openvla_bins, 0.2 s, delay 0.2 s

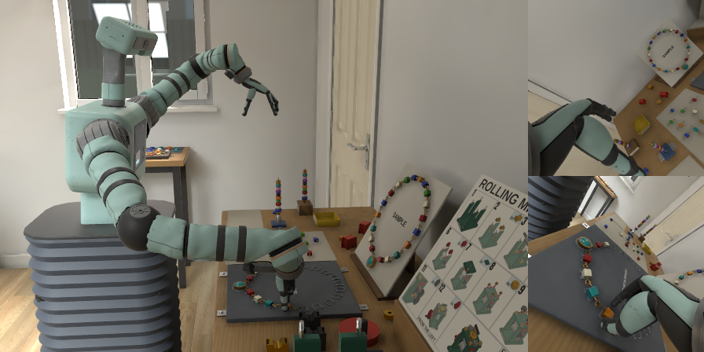R 51 287 1075, 1 97 25, 18 -25 95, 12, tips 13 22 105, 13 57 105, 5 36 62. L -13 -203 1520, 1 97 24, -100 3 -7, 81, tips 13 10 103, 18 -89 104, 3 -90 105. Base. Camera 567, -1 -97 -24

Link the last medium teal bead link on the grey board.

128 116 149 128 125 127 42 128 128 128 128 128 128 128 128 128 128 128 128 128 128 128 255 128 128 128 128 128 128 128 128 128 128 128 128
